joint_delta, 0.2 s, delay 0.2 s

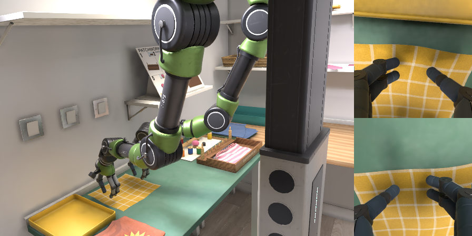R joints -17 18 64 -15 -44 -157, 618 -78 41, 0 0 -100, -100 -1 0, 41, tips 0 -30 146, 12 28 147, -12 29 146. L joints -14 16 67 -13 -44 -160, 616 110 42, 0 0 -100, 100 1 0, 41, tips 0 30 145, 12 -29 146, -12 -28 146. Torso joints 735. Base. Camera -315 775 670, 60 -75 -28, -79 -61 -6

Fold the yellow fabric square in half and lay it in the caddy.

R500510459491527512500t500500500i500500500m500500500 L502514456497523505501t500500500i500500500m500500500 B500500500
